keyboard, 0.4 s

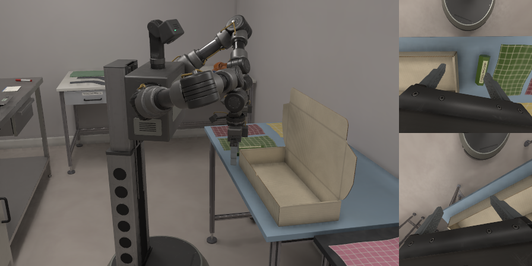R 126 572 1347, 0 100 0, 15 0 99, 110. L 190 605 1747, 0 100 0, 7 0 100, 89. Base. Camera 776, 0 34 94, 100 1 0

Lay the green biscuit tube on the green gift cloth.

L> d35 f33 w55 q6 x12
